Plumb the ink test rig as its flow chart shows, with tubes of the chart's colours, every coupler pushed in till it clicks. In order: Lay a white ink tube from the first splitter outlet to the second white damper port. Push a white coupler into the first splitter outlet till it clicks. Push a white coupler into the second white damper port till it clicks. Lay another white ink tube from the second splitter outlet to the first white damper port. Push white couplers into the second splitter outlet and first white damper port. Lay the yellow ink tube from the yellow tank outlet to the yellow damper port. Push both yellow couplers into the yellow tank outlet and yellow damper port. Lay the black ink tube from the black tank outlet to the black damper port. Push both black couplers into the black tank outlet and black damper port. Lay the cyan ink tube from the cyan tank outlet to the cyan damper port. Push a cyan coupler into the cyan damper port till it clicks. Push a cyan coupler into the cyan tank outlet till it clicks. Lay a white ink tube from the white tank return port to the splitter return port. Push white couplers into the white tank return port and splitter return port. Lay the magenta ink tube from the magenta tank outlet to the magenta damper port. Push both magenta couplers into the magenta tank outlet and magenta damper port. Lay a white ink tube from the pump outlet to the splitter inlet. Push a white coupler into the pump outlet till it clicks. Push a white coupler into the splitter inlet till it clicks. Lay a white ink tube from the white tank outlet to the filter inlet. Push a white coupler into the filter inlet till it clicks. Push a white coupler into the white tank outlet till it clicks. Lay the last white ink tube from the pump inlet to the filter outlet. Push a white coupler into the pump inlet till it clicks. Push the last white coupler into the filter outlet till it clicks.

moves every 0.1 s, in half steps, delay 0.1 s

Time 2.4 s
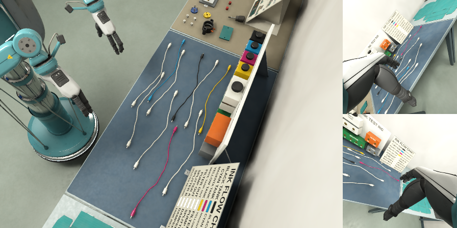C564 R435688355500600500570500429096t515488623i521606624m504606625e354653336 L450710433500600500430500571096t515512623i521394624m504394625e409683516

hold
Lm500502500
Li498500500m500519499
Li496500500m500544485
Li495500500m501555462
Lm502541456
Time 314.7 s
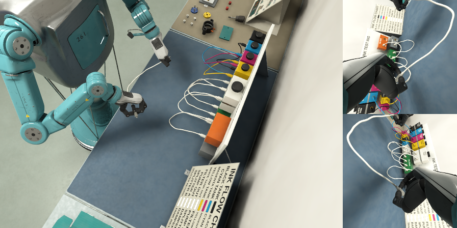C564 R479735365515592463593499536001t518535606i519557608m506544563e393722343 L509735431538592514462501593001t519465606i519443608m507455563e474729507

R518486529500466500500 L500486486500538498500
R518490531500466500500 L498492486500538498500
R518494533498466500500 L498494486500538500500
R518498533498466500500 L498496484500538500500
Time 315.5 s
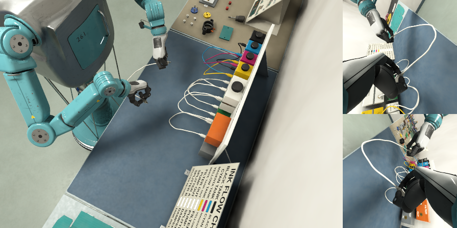C564 R488732378532591474564499577001t518535606i519557608m506544563e402718339 L509732424541591492518500598001t519465606i519443608m507455563e484721513

R518500531500468500500 L500502486500536500500
R515500524500474500500 L500500488500528500500
R510500518500482500500 L499498492500520500500
R505500509 L499500496500512500500t500493497
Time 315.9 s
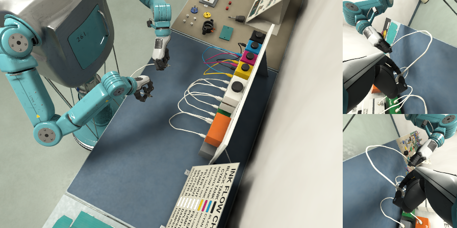C564 R491732384537591481546500589001t518535606i519557608m506544563e407716339 L509732421538591483540500591001t519465606i519443608m507455563e488718513

R502498502500498500500
hold
hold
Ri502492494m500501500
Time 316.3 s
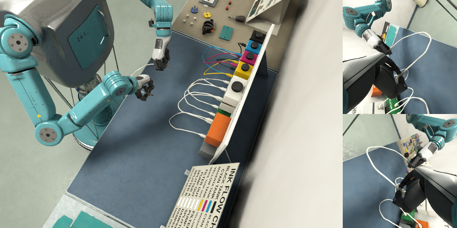C564 R492732385538591482544500590001t518535606i519557608m506544563e409715339 L508732421538591481544500590001t518465606i519443608m507455563e489717513

hold
hold
L500502500
hold
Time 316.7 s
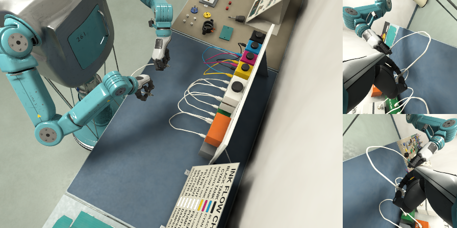C564 R492732385538591482544500590001t518535606i520557607m506545563e409715339 L508732421538591481544500590001t518465606i519443608m507455563e489717513

hold
hold
B504498500
B513491500
B525482500
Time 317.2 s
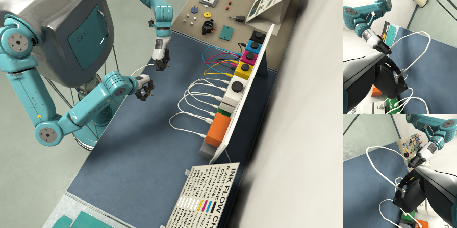C564 R492732385538591482544500590001t518535606i520557607m506545563e409715339 L509732420538591481544500590001t518465606i519443608m507455563e490717512

R503504494 L503502494502500500500 B535474499
B542469499
B543468500
B539471500
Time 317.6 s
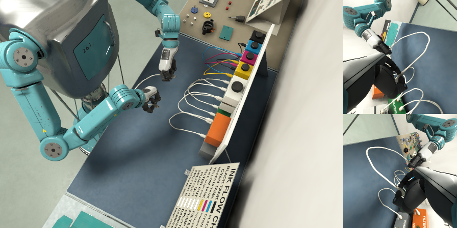C564 R500732369537591482545500589001t518535606i520557607m506545563e417715324 L517732405538591482544500590001t518465606i519443608m507455563e498717497

B531478500
B520486500
Lt500494497i502509494
Rt502506498
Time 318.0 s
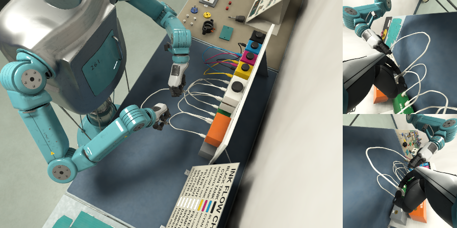C564 R508732353537591482545500590001t518535606i520557607m506545563e425715308 L525732389538591482544500590001t518465606i519443608m507455563e506717481

hold
hold
hold
hold
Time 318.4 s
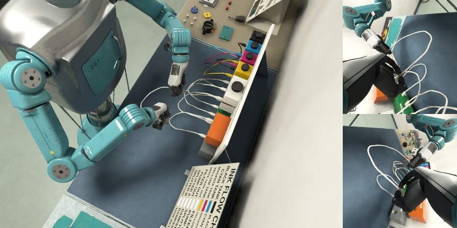C564 R508732354537591482545500590002t519535606i520557607m506545563e425715308 L525732390538591482544500590001t518465606i520443607m507455563e506717481

hold
R521522495 L511500493
R544546486 L525502483
R561564480500498500500 L538502475
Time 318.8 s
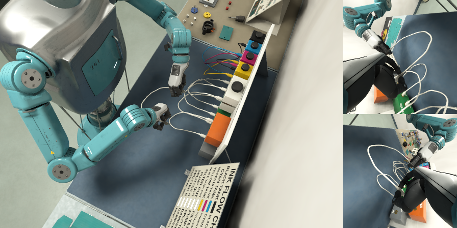C564 R509733353537591482545500590002t519534606i520557607m506545563e425716309 L526732389538591482544500590001t518465606i520443607m507455563e506717481

R570570478t500509496i501490494 L545500470
R574572476t500511495i501489493 L549500467
R572570474498500498500t500513494i502487492 L553502465
R569564471t501515493i503486491 L551502467
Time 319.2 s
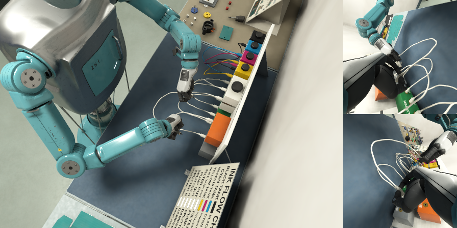C564 R524748349537591482544500590001t519535606i519557607m506545563e432717313 L535733383538591482544500590001t518465606i520443607m507455563e510715474

R564554473t501516491i504484489 L543500470t500491497i501510493
R554534475t501517491i503483488 L534500477t500489496i501512492
R546516478t501518490i504482487 L524500485t500493498i500509494
R526504486i504482488 L513500494t501494498i500509494
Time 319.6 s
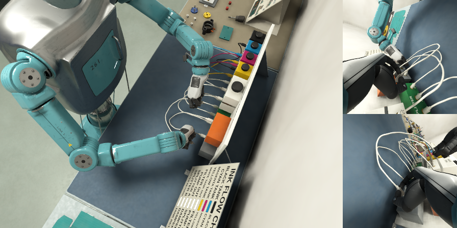C564 R537759343538591482544500590001t519536606i519557607m506545563e441715318 L544733377538591482544500590001t518465606i520443607m507455563e513712467

R509502495t500513493i503485490 L505500497
R500500500t500509496i502488493m500500499 Lt501493497
Rt500506498i502490495
Ri500490494
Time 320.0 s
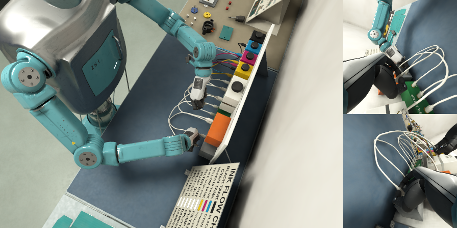C564 R540760341538591481544500590000t519536606i521557607m506545562e444714319 L546733376538591482544500590002t518466606i519443607m507455563e514712466

Rt501507497
hold
hold
hold
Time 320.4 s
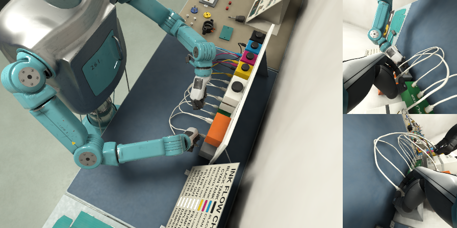C564 R540760341538591481544500590001t518534607i519557607m506545562e444714319 L546733376538591482544500590002t518466606i519443607m507455563e514712466

hold
hold
hold
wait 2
R504500501
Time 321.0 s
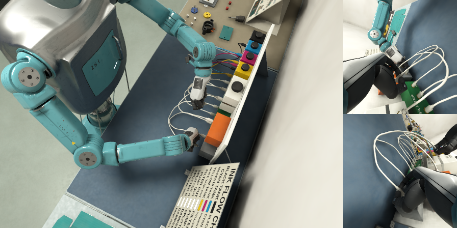C564 R540760341538591481544500590001t518534607i519557607m506545562e444714319 L546733376538591482544500590002t518466606i519443607m507455563e514712466

R506502499
R508502499
R508502499
R506500499
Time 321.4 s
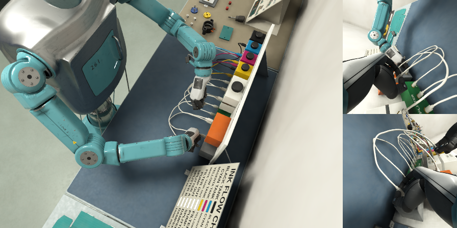C564 R542760341538591481544500590001t518534607i519557607m506545562e445714320 L546733376538591482544500590002t518466606i519443607m507455563e514712466

R504500499
R505500497
R507500497
hold
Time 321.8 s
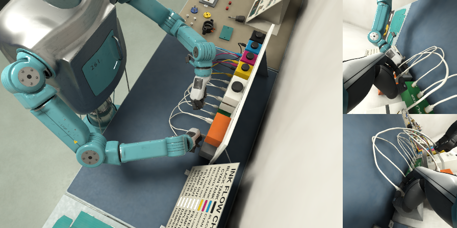C564 R543760341538591481544500590001t518535606i519557607m506545562e446713320 L546733376538591482544500590002t518466606i519443607m507455563e514712466

R502498498
Rt500510495i502489493m500500501
Rt501512494i503488492 L500500500
Rt501514493i503486490
